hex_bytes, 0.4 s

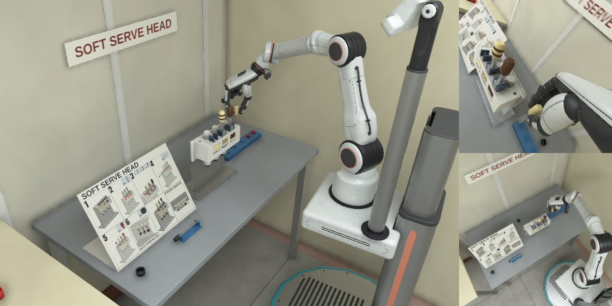R 44 833 1675, -1 100 1, -100 -1 6, 13, tips 21 51 176, 34 86 178, 8 85 177, -14 60 79, -31 59 72. Base. Camera 1128, 1 53 85, 100 -1 0

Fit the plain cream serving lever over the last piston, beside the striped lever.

A926E2478802801873FFF8007F47FF800800800800800800800800800800800800800800800
